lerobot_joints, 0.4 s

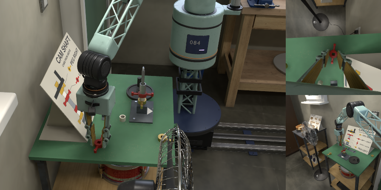R joints 26 67 57 0 56 -14, 953 -454 27, 0 0 -100, -21 -98 0, 35. Torso joints 153. Camera 1955 -280 979, -81 -1 -59, -3 100 3
{"j1.pos": 26.1, "j2.pos": 67.0, "j3.pos": 57.4, "j4.pos": -0.1, "j5.pos": 55.7, "j6.pos": -14.2, "grip.pos": 20, "t1.pos": 152.7}

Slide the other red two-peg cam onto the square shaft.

{"j1.pos": 26.0, "j2.pos": 62.9, "j3.pos": 61.4, "j4.pos": -0.1, "j5.pos": 55.7, "j6.pos": -14.5, "grip.pos": 1, "t1.pos": 152.8}
